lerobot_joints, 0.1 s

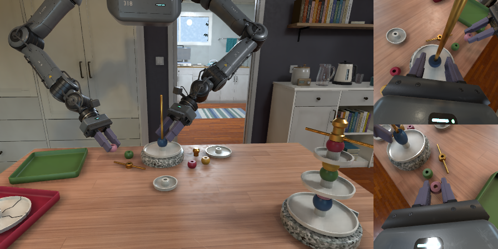R joints 6 48 -60 95 -4 -8 -146, 387 -150 872, 51 56 -65, 74 -67 0, 29. L joints 39 40 -92 93 -6 -10 -132, 429 30 916, 36 -67 -65, -88 -47 0, 49. Torso joints 785. Base. Camera 1161 -49 1186, -93 20 -30, 21 98 1
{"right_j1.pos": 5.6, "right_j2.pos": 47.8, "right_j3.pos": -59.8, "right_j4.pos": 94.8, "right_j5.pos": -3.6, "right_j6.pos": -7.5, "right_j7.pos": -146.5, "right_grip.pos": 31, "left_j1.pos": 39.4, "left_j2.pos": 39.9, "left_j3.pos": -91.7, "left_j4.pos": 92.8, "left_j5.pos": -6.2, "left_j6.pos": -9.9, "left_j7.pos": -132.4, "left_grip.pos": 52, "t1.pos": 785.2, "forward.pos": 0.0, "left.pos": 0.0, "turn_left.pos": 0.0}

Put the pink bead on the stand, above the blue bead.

{"right_j1.pos": 6.5, "right_j2.pos": 50.0, "right_j3.pos": -58.9, "right_j4.pos": 102.6, "right_j5.pos": -5.3, "right_j6.pos": -13.4, "right_j7.pos": -144.1, "right_grip.pos": 12, "left_j1.pos": 39.6, "left_j2.pos": 43.2, "left_j3.pos": -91.6, "left_j4.pos": 95.9, "left_j5.pos": -6.5, "left_j6.pos": -9.7, "left_j7.pos": -132.3, "left_grip.pos": 36, "t1.pos": 785.2, "forward.pos": 0.0, "left.pos": 0.1, "turn_left.pos": 0.0}
